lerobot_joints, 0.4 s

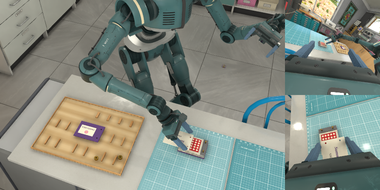R joints 56 64 -72 96 -102 38 -5, 555 -289 70, 55 37 -75, 56 -83 0, 79. L joints 24 20 11 106 -80 88 -27, 464 168 287, 23 -97 -7, -92 -24 32, 110. Torso joints 340. Base. Camera 1038 -866 1136, -55 40 -74, 58 81 0
{"right_j1.pos": 56.4, "right_j2.pos": 64.5, "right_j3.pos": -71.8, "right_j4.pos": 96.3, "right_j5.pos": -102.1, "right_j6.pos": 37.9, "right_j7.pos": -5.0, "right_grip.pos": 72, "left_j1.pos": 24.3, "left_j2.pos": 20.1, "left_j3.pos": 11.1, "left_j4.pos": 106.4, "left_j5.pos": -79.7, "left_j6.pos": 87.5, "left_j7.pos": -27.2, "left_grip.pos": 100, "t1.pos": 340.5, "forward.pos": 0.0, "left.pos": 0.0, "turn_left.pos": 0.0}

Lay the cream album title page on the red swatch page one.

{"right_j1.pos": 57.3, "right_j2.pos": 58.9, "right_j3.pos": -72.0, "right_j4.pos": 93.3, "right_j5.pos": -106.7, "right_j6.pos": 39.1, "right_j7.pos": -0.8, "right_grip.pos": 66, "left_j1.pos": 24.3, "left_j2.pos": 20.1, "left_j3.pos": 11.1, "left_j4.pos": 106.4, "left_j5.pos": -79.6, "left_j6.pos": 87.5, "left_j7.pos": -27.3, "left_grip.pos": 100, "t1.pos": 340.5, "forward.pos": 0.0, "left.pos": 0.0, "turn_left.pos": 0.0}
